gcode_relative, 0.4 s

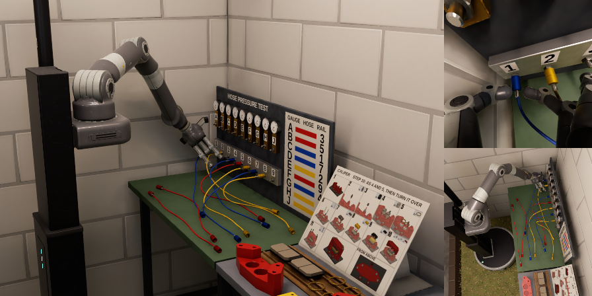R 730 424 114, 72 6 -69, -20 -94 -29, 18, tips 0 -23 158, 30 116 164, 0 19 159, -30 117 164. Base. Camera -508 -1946 830, 47 85 -26, 88 -48 -1

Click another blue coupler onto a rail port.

G91 G1 X-23.1 Y-0.9 Z26.3 A-1.1 B0.0 C3.4 S28.3
M100 (thumb) 0.0 1.2 -0.4
M100 (index) 0.0 3.9 -4.2
M100 (middle) 0.0 0.0 -0.1
M100 (ring) 0.0 9.2 -9.2
